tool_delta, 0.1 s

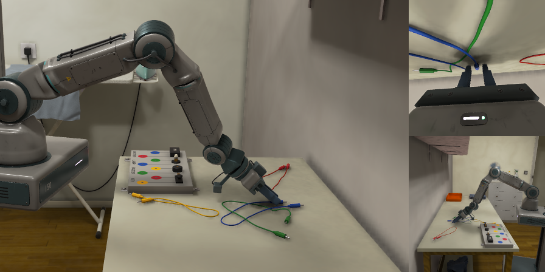R 224 586 1468, 76 65 7, -10 0 100, 26. Camera 605, 1 27 96, 100 -4 0

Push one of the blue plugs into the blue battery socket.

R502500501500500500474
